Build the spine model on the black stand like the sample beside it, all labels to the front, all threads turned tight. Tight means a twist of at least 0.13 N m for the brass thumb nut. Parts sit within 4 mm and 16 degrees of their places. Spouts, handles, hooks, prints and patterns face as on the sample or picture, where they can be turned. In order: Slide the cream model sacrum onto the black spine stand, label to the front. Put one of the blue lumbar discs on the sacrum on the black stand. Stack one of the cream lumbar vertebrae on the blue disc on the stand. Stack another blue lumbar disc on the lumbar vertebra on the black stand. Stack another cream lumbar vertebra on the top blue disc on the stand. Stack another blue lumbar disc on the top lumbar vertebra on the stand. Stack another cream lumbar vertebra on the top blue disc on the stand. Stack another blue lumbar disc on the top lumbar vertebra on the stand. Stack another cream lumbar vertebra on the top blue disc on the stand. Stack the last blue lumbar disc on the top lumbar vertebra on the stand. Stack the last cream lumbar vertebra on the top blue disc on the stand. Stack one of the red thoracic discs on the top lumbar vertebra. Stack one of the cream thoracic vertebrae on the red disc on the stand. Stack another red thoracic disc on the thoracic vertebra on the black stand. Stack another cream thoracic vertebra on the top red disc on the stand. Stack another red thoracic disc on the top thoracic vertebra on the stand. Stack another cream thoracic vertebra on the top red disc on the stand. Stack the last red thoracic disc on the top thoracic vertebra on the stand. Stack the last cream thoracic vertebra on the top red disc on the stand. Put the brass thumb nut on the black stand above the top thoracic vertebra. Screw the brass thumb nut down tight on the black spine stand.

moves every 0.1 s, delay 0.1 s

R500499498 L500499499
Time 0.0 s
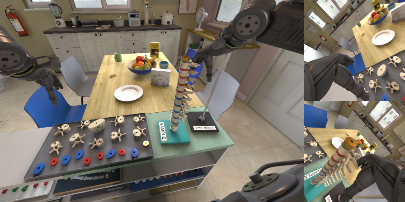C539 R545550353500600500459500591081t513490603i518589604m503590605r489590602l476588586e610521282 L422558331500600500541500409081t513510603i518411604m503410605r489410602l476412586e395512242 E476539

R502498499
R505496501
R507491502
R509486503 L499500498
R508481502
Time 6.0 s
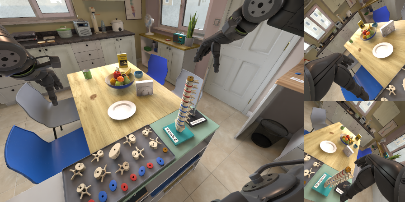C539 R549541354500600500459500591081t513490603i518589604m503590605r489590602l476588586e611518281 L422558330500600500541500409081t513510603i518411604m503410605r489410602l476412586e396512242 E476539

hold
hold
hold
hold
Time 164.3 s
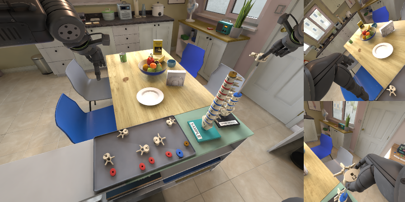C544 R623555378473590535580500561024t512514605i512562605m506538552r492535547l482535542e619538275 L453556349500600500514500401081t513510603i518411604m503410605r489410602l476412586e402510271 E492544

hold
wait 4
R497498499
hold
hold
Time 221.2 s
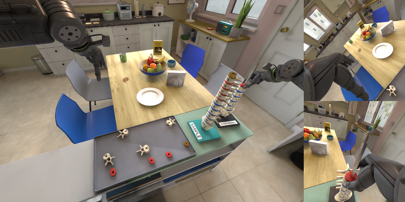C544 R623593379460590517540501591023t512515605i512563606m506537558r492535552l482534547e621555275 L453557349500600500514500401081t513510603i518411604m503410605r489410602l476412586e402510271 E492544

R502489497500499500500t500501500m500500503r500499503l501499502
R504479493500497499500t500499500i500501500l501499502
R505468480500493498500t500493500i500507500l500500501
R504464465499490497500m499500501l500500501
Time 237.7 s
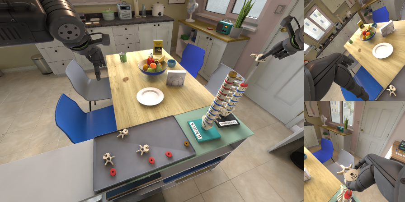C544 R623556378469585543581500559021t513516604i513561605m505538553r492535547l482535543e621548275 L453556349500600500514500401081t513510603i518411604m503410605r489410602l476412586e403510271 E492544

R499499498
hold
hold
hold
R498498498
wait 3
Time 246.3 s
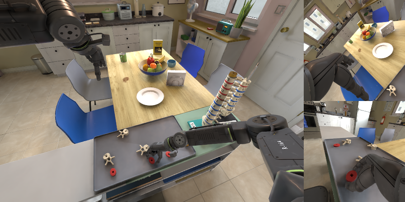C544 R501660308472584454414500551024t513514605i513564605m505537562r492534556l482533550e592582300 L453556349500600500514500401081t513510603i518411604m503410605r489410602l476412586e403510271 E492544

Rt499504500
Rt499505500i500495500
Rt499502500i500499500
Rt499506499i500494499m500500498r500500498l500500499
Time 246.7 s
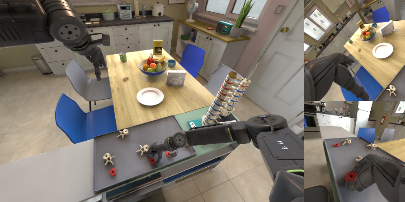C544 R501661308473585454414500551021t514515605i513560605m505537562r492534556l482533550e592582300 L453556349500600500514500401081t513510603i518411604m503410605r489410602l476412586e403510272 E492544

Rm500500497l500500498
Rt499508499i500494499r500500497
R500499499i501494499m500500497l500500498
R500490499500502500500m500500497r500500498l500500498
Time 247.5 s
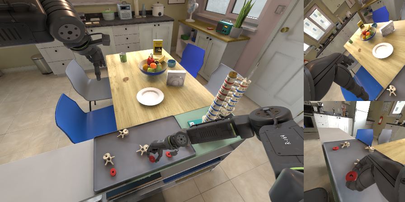C544 R501653309470584455416500555019t513516605i513559605m505537557r492534551l482534546e592575302 L453556349500600500514500401081t513510603i518411604m503410605r489410602l476412586e403510271 E492544

R509417516491511500500m500500501
R513411522488509501500
R516409527487508503500t501506499
R520409531487508504500t501507499i501494499
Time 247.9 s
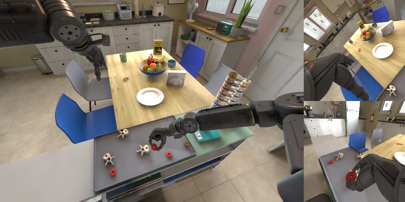C544 R504628315465580452424505564019t513516605i512559605m505537557r491534551l482534546e600560301 L453556349500600500514500401081t513510603i518411604m503410605r489410602l476412586e403510272 E492544

R524412535488510505500m500500499e524478479
R528416537491513504500r500501499e522475478
R532421539495517503500e518474479
R535426539498521501500
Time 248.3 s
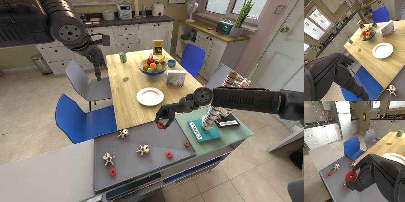C544 R511601326455573447432510572019t513517605i513559605m505537556r491535550l482534546e608553294 L453556349500600500514500401081t513510603i518411604m503410605r489410602l476412586e403510271 E492544

R539431540500524500500
R542436541501526499500
R546440541502527499500
R550444541503529498500
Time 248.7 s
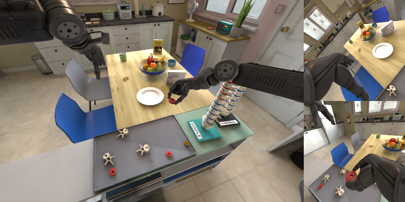C544 R523579339443572460452511587019t513517605i513559605m505537556r491535550l482534546e614544286 L453555349500600500514500401081t513510603i518411604m503410605r489410602l476412586e403510271 E492544

R553448541504530497500e510484481
R557452540504531496500
R561457539504532495500
R565462537503533494500
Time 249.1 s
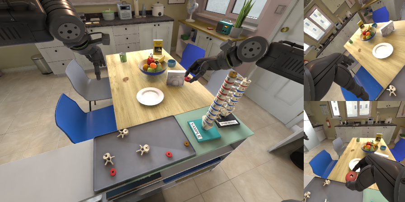C544 R540563353436575483483508598019t513517605i513559605m505537556r491535550l482534546e618541279 L453556349500600500514500401081t513510603i518411604m503410605r489410602l476412586e403510271 E492544

R569467536503533493500
R573472533503534493500
R576477531502534493500
R579484527502534493500e502496494
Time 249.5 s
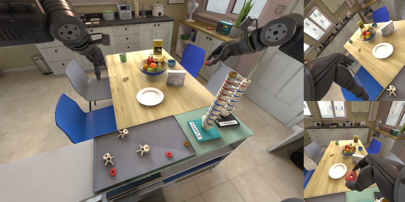C544 R562553366439579507519505598019t513517605i513559605m505537556r491535550l482534546e619539276 L453556349500600500514500401081t513510603i518411604m503410605r489410602l476412586e403510272 E492544

R581489523501533494500e502496494
R583496519501532494500
R584501515500532494500
R583507511500531495500
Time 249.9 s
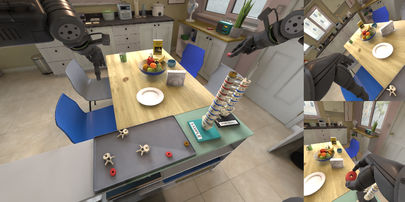C544 R588550374450582528552503585019t513517605i513559605m505537556r491535550l482534546e620538273 L453556349500600500514500401081t513510603i518411604m503410605r489410602l476412586e403510272 E492544

R580512507500529496500
R571515503500526497500
R560517501500523497500
R545516500500519498500
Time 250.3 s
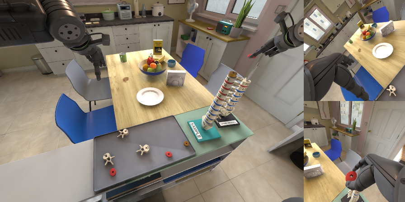C544 R613553377463583541575501566019t513517605i513559605m505537556r491535550l482534546e621540272 L453556349500600500514500401081t513510603i518411604m503410605r489410602l476412586e402510271 E492544

R531514501500514498500
R517509501500509499500
Rt500505499i501495499
hold
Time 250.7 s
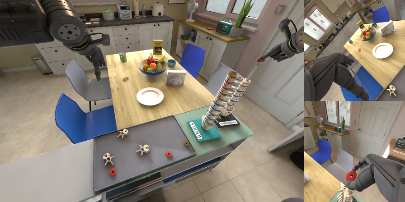C544 R623558378471584546584500554019t513517605i513559605m505537556r491535550l482534546e622541271 L453556349500600500514500401081t513510603i518411604m503410605r489410602l476412586e402510271 E492544

Rr500500501
Ri500495499m500500501
hold
hold
hold
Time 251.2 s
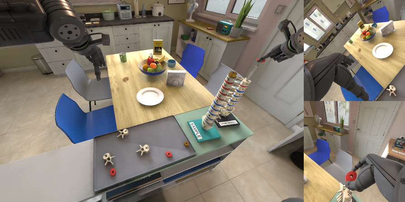C544 R624558378471584546585500553019t513516604i512559605m505537557r491535551l482534546e622542272 L453556349500600500514500401081t513510603i518411604m503410605r489410602l476412586e402510272 E492544

hold
R498499499
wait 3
R498500498500498500500
R498503498501497500500
R498505499501497500500
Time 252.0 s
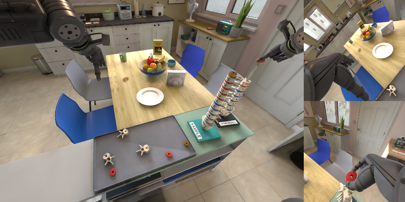C544 R623558378471584546584500553019t513516604i512559605m505537557r491535551l482534546e622542272 L453556349500600500514500401081t513510603i518411604m503410605r489410602l476412586e402510271 E492544

R499508499
R499509499500499500500
R499511498
R499513498
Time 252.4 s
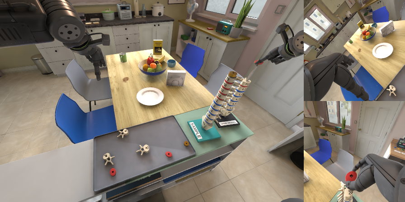C544 R623561378470584546583500555019t513516604i512559605m505537557r491535551l482534546e622543271 L453556349500600500514500401081t513510603i518411604m503410605r489410602l476412586e402510272 E492544

R499515498
R499519498e501501498
R499524499
R499531499
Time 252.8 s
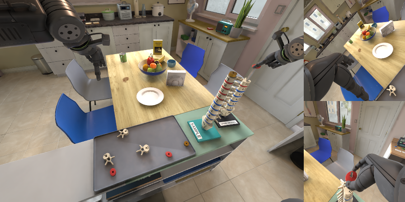C544 R623566378470584545583500555019t513516604i512559605m505537557r491535551l482534546e623544270 L453556349500600500514500401081t513510603i518411604m503410605r489410602l476412586e402510272 E492544

R499537499
R499538498
R499534498
R499526498
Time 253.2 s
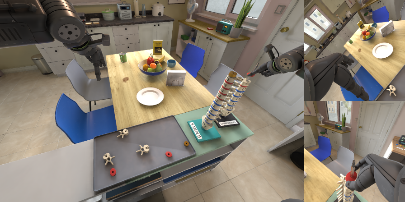C544 R623578378470584545583500555019t513516604i512559605m505537557r491535551l482534546e623546269 L453556349500600500514500401081t513510603i518411604m503410605r489410602l476412586e402510272 E492544

R499519498t500504500i501496500
R499512498t500501500i500499500
Rt500499500i500501500
R499502499t500499500
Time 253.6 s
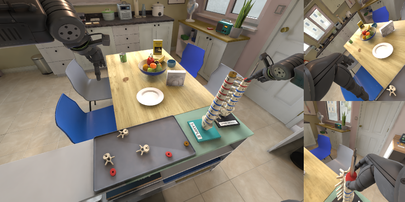C544 R623584378470584545583500555020t513516605i512560605m505537557r491535551l482534546e623548269 L453556349500600500514500401081t513510603i518411604m503410605r489410602l476412586e402510272 E492544

Rt500498500i500502500
Rt500497500i500502500
Rt500496500i500504500
Rt500498500i500504500m500500502r500500502l500500501
Rm500500504l501499502
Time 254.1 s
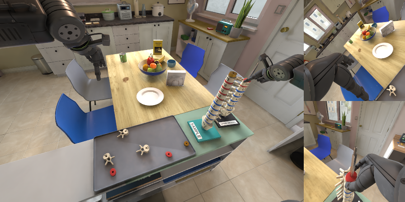C544 R623585378470584545583500555025t513513605i512563605m505537557r491535551l482534546e623548269 L453556349500600500514500401081t513510603i518411604m503410605r489410602l476412586e402510272 E492544

R499497498i500502500l500499503
R501490494500501500500m500500503r500500502l501499502
R503483487t499498500i500503500
R504487471500499500500t499497500i500503500l500500502
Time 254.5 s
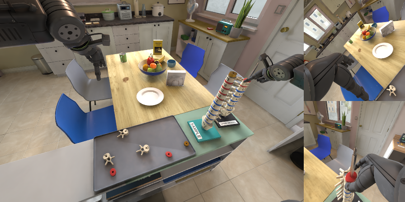C544 R623584378470584545583500555027t513512605i512566605m505537561r491535553l482533548e624548269 L453556349500600500514500401081t513510603i518411604m503410605r489410602l476412586e402510271 E492544

R504499455500496500500r500499501
R500518441499491501500l500500501
R495533434498486501500e510537437
R487545433498480502500r500499501e505538436
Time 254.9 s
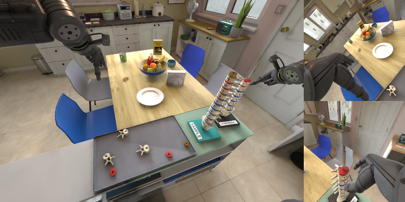C544 R625583367469584545582500558031t512509605i512569605m505537562r492534555l482533550e627552258 L453556349500600500514500401081t513510603i518411604m503410605r489410602l476412586e402510271 E492544

R479552435497477502500
R469555440497473503500
R462555445496472503500
R453554451495470503500
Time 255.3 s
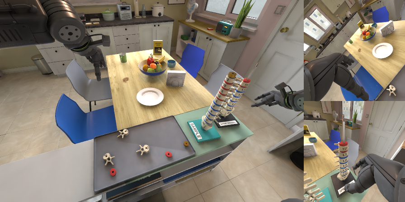C544 R619599347459584534567503574031t512509605i512569605m505537562r492533556l482533550e628564239 L453557349500600500514500401081t513510603i518411604m503410605r489410602l476412586e402511272 E492544

R446552456495469502500e497506480
R439548463495468502500
R433544469495468502500e504485511
R427539477495468501500e507473530
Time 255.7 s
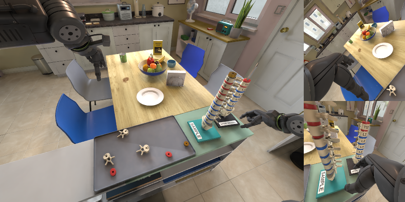C544 R604615332449585515540508591031t512509605i512569605m505537562r492533556l482533550e627566230 L453556349500600500514500401081t513510603i518411604m503410605r489410602l476412586e402511272 E492544

R421536482495469501500e507469548
R417532488496470501500e503476561
R414528493497471501500e497485570
R412524497497473501500e490494576
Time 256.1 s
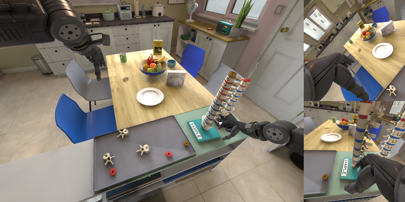C544 R581626326447585493507513599031t512509605i512569605m505537562r492533556l482533550e629558242 L453556350500600500514500401081t513510603i518411604m503410605r489410602l476412586e403510272 E492544

R410520500499475500500
R410517502501477501500
R410515504503480501500
R410514505506483502500
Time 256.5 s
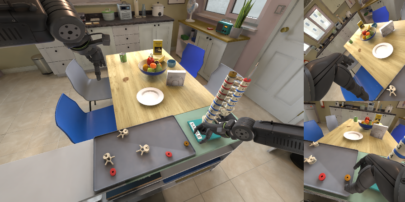C544 R554633325452584477480515597031t512509605i512569605m505537562r492533556l482533550e625557265 L453556349500600500514500401081t513510603i518411604m503410605r489410602l476412586e403510272 E492544

R410513506508485503500
R411514505509487505500
R415516503509489505500
R424518500507491505500
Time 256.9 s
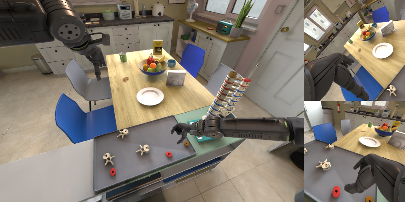C544 R527638327454585474462508592031t512509605i512569605m505537562r492533556l482533550e614563286 L453556349500600500514500401081t513510603i518411604m503410605r489410602l476412586e403510272 E492544

R436519497505493504500
R451518494
R464517493501497501500
R478512494
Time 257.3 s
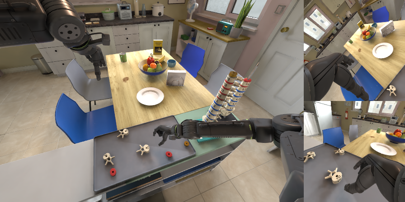C544 R506644327453585475454501589031t512509605i512569605m505537562r492533556l482533550e602576295 L453556349500600500514500401081t513510603i518411604m503410605r489410602l476412586e403510271 E492544

hold
R495503497
hold
hold
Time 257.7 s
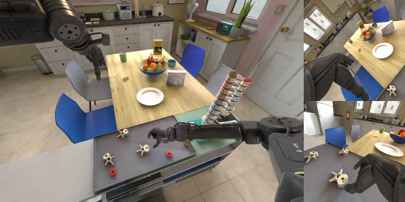C544 R500647326454585475453501588031t512509605i512569605m505537562r492533556l482533550e598580297 L453556349500600500514500401081t513510603i518411604m503410605r489410602l476412586e403510271 E492544

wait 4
R501500499
hold
hold
R501500499
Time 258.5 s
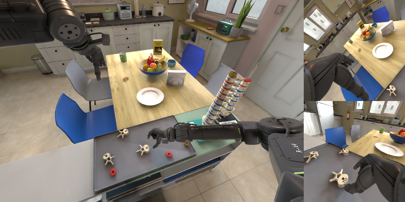C544 R500647326453585475453501588031t512509605i512569605m505537562r492533556l482533550e598580296 L453556349500600500514500401081t513510603i518411604m503410605r489410602l476412586e403510271 E492544

hold
hold
R492506495
R485513491501499500500
R481522489
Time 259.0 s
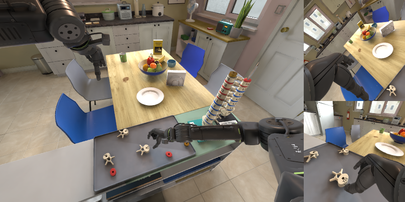C544 R499648325454585475453500588031t512509605i512569605m505537562r492533556l482533550e598581296 L453556349500600500514500401081t513510603i518411604m503410605r489410602l476412586e403510271 E492544

R483526491
R489525494
R494520496t500503500i500497500
R498513498t500505500i500495500
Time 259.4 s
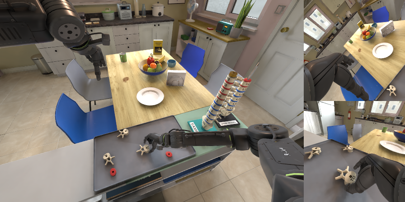C544 R495656323454585475452500588031t512509605i512569605m505537562r492533556l482533550e593588296 L453556349500600500514500401081t513510603i518411604m503410605r489410602l476412586e403510271 E492544

hold
R500503499t500504500i500495500
Rt500504500i500495500
Rt500504500i500495500
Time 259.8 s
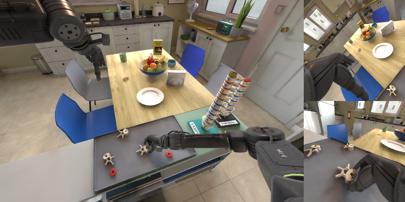C544 R494658323454585475452500588023t512514605i512563605m505537562r492533556l482533550e592590295 L453556349500600500514500401081t513510603i518411604m503410605r489410602l476412586e403510271 E492544

Rt500501500i500498500
Rt500507499i501492499m500500499r500500499l500500499
Rt501514497i502485497m500500497r500500497l501500498
Rt501518496i502482495
Rm500500497l501500498
R500498499t502519496i503481495m500500497r500500498l501500498
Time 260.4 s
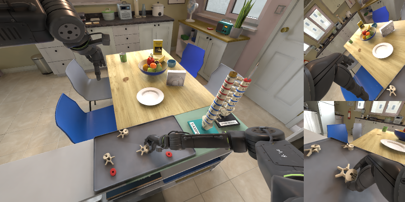C544 R494659323454585475452500588020t513516604i512561605m506537559r492533553l483533548e592591295 L453556349500600500514500401081t513510603i518411604m503410605r489410602l476412586e403510271 E492544

R500488500500501501500r500500498e502492504
R501476503500503501500t501520495m500500497r500500498l500500498
R503460510500506500500
R506446518500510500500m500500498r500500498l500500498
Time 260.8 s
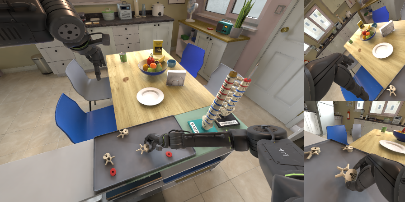C544 R494655323453585476454500589020t512516605i513561605m506537556r492533551l483533546e593589295 L453556349500600500514500401081t513510603i518411604m503410605r489410602l476412586e403510271 E492544

R511434527500513500500
R515427533500515500500t502519496m500501498r500501498l500501498e516462506
R520423537500517500500e515458506
R523422539500518500500
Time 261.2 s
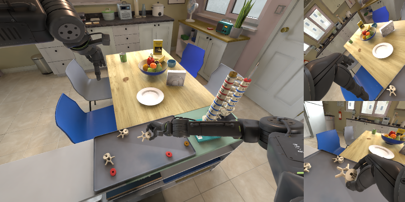C544 R498635332450585483467500594020t512516604i514561605m506537554r492534549l482533544e597580297 L453556349500600500514500401081t513510603i518411604m503410605r489410602l476412586e403510271 E492544

R528424539500518500500
R531425538500518500500r500501499l500501499
R536426538500519500500
R540428537500520500500e515465493
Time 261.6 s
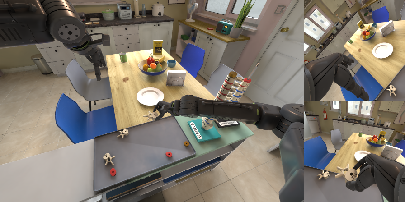C544 R507611345448585493486500599021t512516605i514561605m506538553r492535548l482534543e602568297 L453556349500600500514500401081t513510603i518411604m503410605r489410602l476412586e403510271 E492544

R545431536500520500500e516467490
R549433535500520500500t503519496r499501499e513470490
R553436534500521500500e513474489
R558439532501522500500e512477487
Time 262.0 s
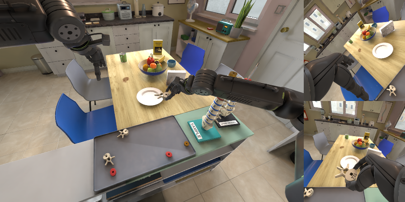C544 R521589358447585504508500600021t513516605i514561605m506538553r492535547l482535543e607557294 L453556349500600500514500401081t513510603i518411604m503410605r489410602l476412586e403510271 E492544

R562443530501522500500
R566446527501523500500
R571450525500523500500
R574455522500523499500
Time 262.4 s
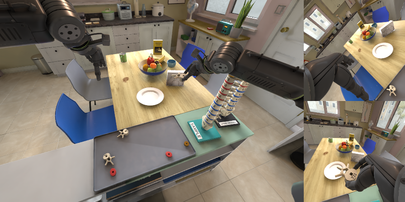C544 R540571368449585517532500595021t513516605i514561605m506538553r491536547l482535543e611550290 L453556349500600500514500401081t513510603i518411604m503410605r489410602l476412586e403510271 E492544

R578461520500523499500
R581466517500524499500e509490486
R584472514500524500500
R586477511500524500500
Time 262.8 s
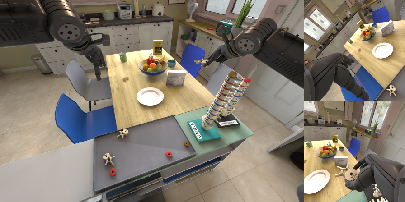C544 R565559375455585529554500584021t513516605i514561605m506538553r491536547l482535543e615547285 L453556349500600500514500401081t513510603i518411604m503410605r489410602l476412586e403510271 E492544

R587483508500524499500
R588488505501524499500
R587494502501523499500
R585498499500523499500
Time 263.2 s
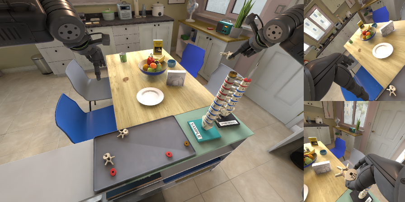C544 R593553378463585539574501568021t513516605i514561605m506538553r491536547l482535543e618546280 L453556349500600500514500401081t513510603i518411604m503410605r489410602l476412586e403510271 E492544

R576503497500521499500
R564506496500519499500e504500492
R548508496500516498500
R534507497500513498500
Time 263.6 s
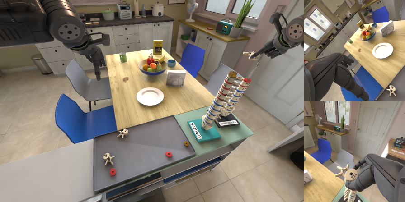C544 R616554378473585546587501550021t513516605i514561605m506538553r491536547l482535543e620547277 L453556349500600500514500401081t513510603i518411604m503410605r489410602l476412586e402510271 E492544

R519505498
R508502499500505499500
Rt502517496i501484496
Rt502511498i500489498m500500499r500501500
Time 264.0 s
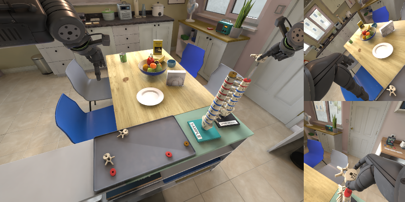C544 R623556378478585548591500542021t514516605i513561605m506538553r491536547l482535543e620547276 L453556349500600500514500401081t513510603i518411604m503410605r489410602l476412586e402510271 E492544

R499499499t501509498i500491498
Rm500500501
Rm500500501l500500501
hold
hold
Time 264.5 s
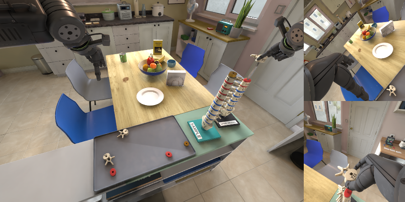C544 R623556378479585548591500541021t514515604i512561605m506538553r491536547l482535543e620547276 L453556349500600500514500401081t513510603i518411604m503410605r489410602l476412586e402510271 E492544

R498498498
hold
Rt499510499r500499500
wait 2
R498501498501496500500
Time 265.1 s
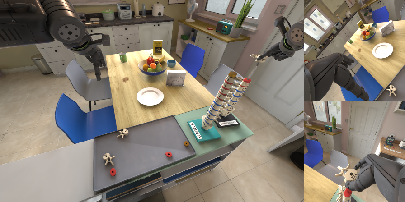C544 R623556378479585548591500541021t514515605i512561605m506538553r491536547l481535543e620547276 L453556349500600500514500401081t513510603i518411604m503410605r489410602l476412586e402510271 E492544

R498503498502494501500
R498506498502494501500
R499508498
R499511498500498500500
